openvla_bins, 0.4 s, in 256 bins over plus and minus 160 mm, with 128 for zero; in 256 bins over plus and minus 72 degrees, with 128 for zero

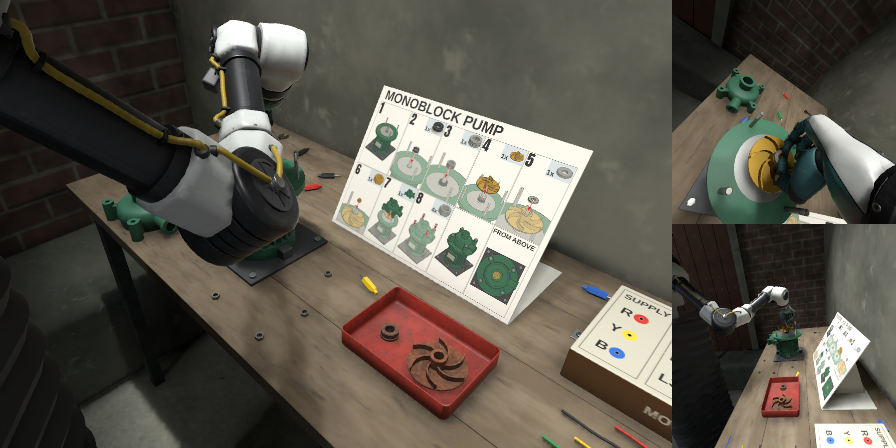R -151 -129 879, 1 83 56, -58 -45 68, 2, tips 18 34 106, 19 58 108, 7 44 64, -10 41 58, -21 41 52. Base. Camera 592, -1 -82 -57

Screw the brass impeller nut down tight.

129 129 127 129 192 171 1 128 130 127 128 127 127 128 129 127 127 129 127 128 128 128 128 128 128
